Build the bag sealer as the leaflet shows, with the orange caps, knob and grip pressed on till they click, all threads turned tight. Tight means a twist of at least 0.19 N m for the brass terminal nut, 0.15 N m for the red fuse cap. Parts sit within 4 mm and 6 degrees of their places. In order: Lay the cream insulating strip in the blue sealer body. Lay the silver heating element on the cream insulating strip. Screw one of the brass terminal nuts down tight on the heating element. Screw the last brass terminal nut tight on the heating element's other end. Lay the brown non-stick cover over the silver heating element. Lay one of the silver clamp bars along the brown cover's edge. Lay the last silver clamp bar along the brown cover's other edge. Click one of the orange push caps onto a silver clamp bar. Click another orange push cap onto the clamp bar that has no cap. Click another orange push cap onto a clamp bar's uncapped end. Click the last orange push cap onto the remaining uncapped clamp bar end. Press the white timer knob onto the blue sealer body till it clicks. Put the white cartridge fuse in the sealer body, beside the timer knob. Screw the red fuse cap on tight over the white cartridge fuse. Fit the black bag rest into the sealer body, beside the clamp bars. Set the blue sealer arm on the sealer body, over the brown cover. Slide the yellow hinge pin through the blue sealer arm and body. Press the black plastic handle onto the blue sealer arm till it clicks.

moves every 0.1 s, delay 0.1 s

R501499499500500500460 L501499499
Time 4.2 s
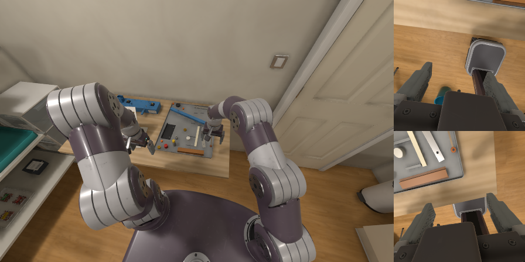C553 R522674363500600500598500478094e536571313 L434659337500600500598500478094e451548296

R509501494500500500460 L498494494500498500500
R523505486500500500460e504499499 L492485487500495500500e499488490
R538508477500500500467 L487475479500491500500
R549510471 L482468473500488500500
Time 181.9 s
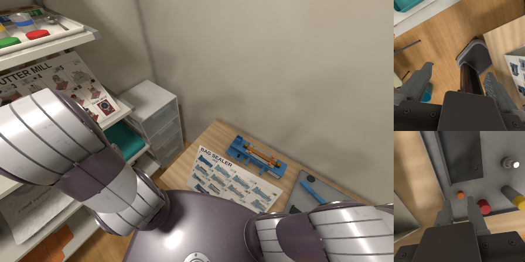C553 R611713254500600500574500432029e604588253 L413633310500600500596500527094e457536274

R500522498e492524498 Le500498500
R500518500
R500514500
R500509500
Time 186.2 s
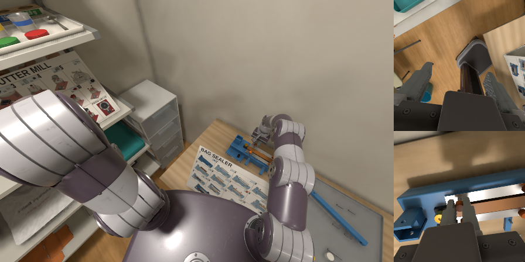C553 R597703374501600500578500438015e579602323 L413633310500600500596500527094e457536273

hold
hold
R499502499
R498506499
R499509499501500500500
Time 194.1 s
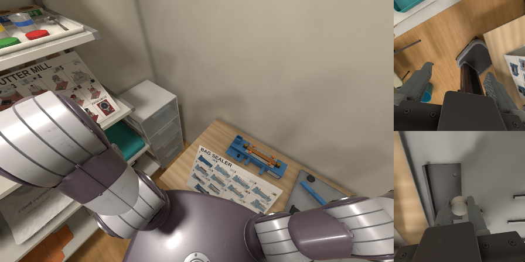C553 R634711271500600500587499451028e620586267 L413633310500600500596500527094e457536274

R465497555501480500500
R464497554501479501500
R463496554500478501500
R463496554500477501500
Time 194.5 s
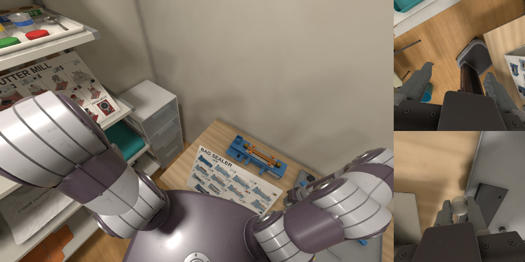C553 R618710294500600500598500480028e609585288 L413633310500600500596500527094e457536273

R464496553500479500500
R463496553501481500500
R462496553501487500500
R460496552500496500500
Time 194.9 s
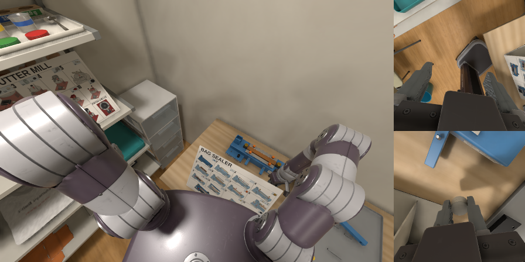C553 R603709317501600500600499506028e594584305 L413633310500600500596500527094e457536273

R460496552500508501500
R459497551501517501500
R459497551501522501500
R459497550501523501500
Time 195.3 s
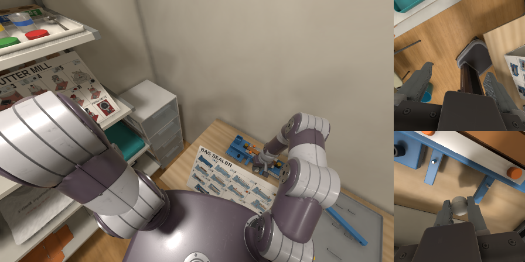C553 R586707339501600499599499485028e577586316 L413633310500600500596500527094e458536273

R458497549501521501500
R458498549501520501500
R459502548501517501500
R463507543501513501500
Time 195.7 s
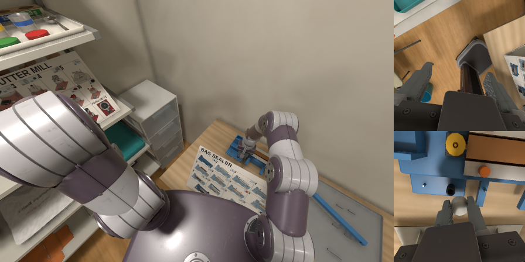C553 R568707361501600499590499457028e563592323 L413633310500600500596500527094e458536273

R473512531501509500500
R483514518502506500500
R492510507502503501500
hold
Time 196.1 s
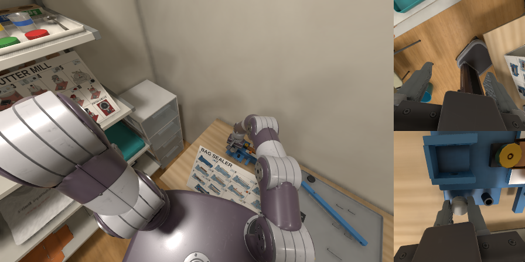C553 R560712370500600500586500449028e557601326 L413633310500600500596500527094e458536273

hold
hold
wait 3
R501499499
hold
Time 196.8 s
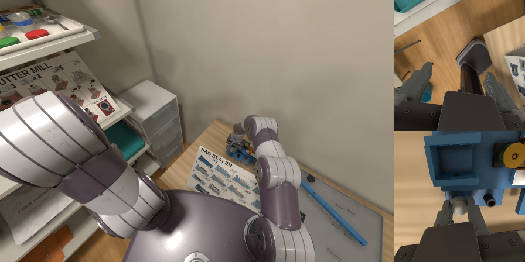C553 R560712370500600501586500448028e558601326 L413633310500600500596500527094e458536273

hold
hold
R501503499
R501506499
R500508499
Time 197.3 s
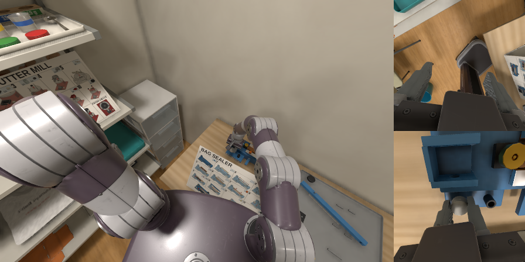C553 R560714370500600500586500448028e558603326 L413633310500600500596500527094e458536273

R500508499
R500508499
R501507499
R501507499
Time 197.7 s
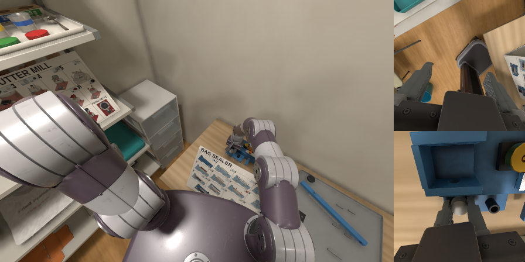C553 R560717370500600501586500448028e558606327 L413633310500600500596500527094e458536273

R500509499
hold
hold
R500503499
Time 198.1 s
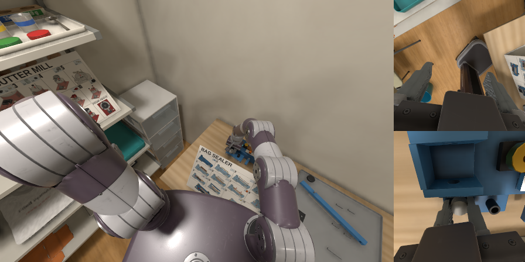C553 R560718371500600501586500448028e558607328 L414633310500600500596500527094e458536274

R500498499
R500497499
hold
hold
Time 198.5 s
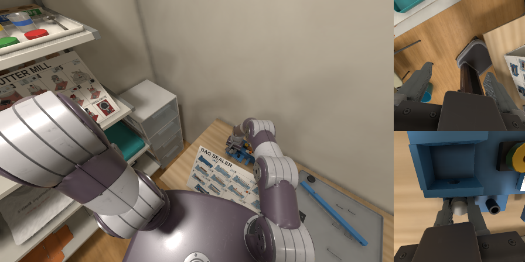C553 R560717369501600501586500448028e557606326 L413633310500600500596500527094e458536273

R500497499500500500510
R500497499500500500509
hold
hold
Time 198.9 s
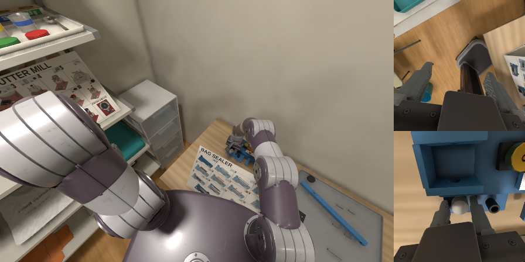C553 R560717370501600500586500448037e557605327 L413633310500600500596500527094e458536273

R501497499
R501484500
R502468498
R509458492500501500500
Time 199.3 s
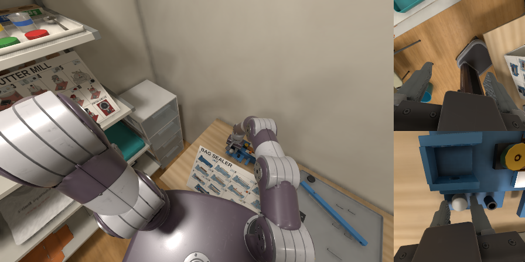C553 R560710369501600501586500448037e557599325 L413633310500600500596500527094e458536273

R520459484500503500500
R535474472500505500500
R546490463499506500486
R551499457499506501500
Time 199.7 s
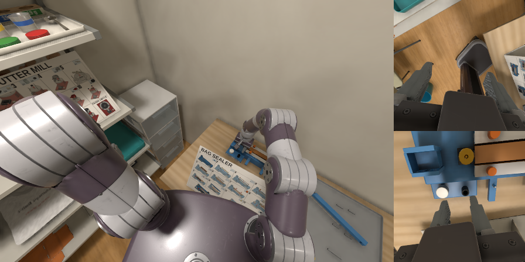C553 R574699359501600501582500443033e567585320 L413633310500600500596500527094e458536273

R551503456499507500500
R549504455499508499500
R546504453499509499500
R544504451499510500500
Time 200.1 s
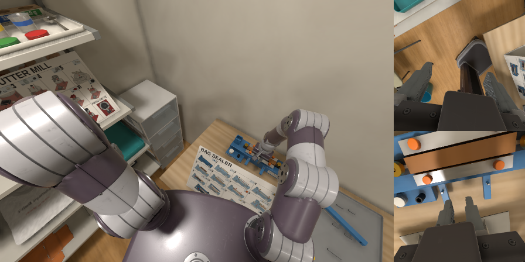C553 R595701340500600501575501434023e582581312 L413633310500600500596500527094e457536273

R543505449499510500500
R541505447500511499500e537497476 Le500501500
R538504445500512499500
R534504443499512499500
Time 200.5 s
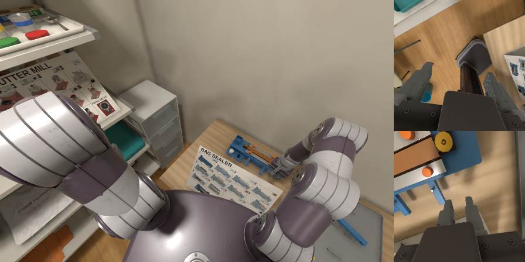C553 R612703318500600501563501422023e598580300 L413633310500600500596500527094e457537273

R531505442499512499500
R528505439499513499500
R525504439499515500500
R522504438499517500500
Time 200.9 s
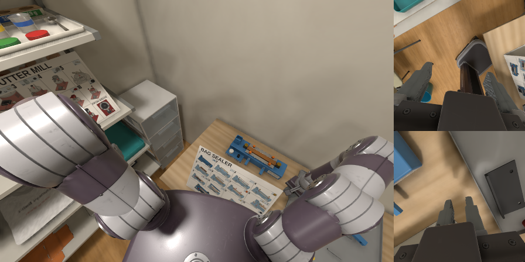C553 R625705293500600501547501411023e611580284 L413633310500600500596500527094e457537273

R519505437499519499500
R517505436499520499500
R515505437499520500500
R514507438500520500500
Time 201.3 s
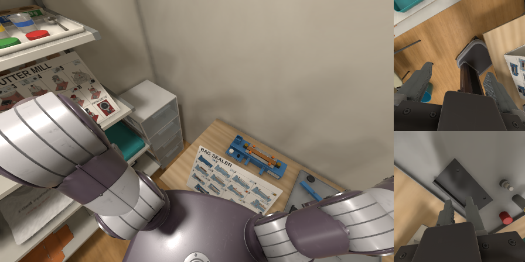C553 R633708265500600500519500402023e620582262 L413633310500600500596500527094e457537274

R513508443500519500500
R508510456499514500500
R504512471499508500500
R502507487499504499500
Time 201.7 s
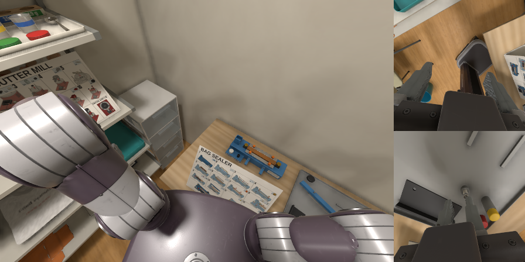C553 R637712247500600501498501400023e623587247 L413633310500600500596500527094e457537274

hold
R499499499
hold
R500501500
